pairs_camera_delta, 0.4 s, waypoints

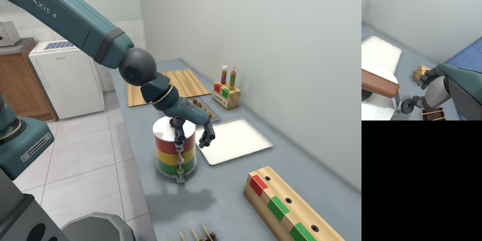R 32 55 505, 3 81 59, 99 5 -11, 28, tips 16 28 124, 24 71 125, 7 71 125. Base. Camera 1382, -2 -81 -58

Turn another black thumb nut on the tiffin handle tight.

position x=-14 y=+7 z=-7 rotation rx=-0.1 ry=+0.0 rz=+0.1 grip=+10 thumb thumb_x=-3 thumb_y=-10 thumb_z=+1 index index_x=+0 index_y=+1 index_z=+0 | base forward=+0 left=+0 turn_left=+0.0
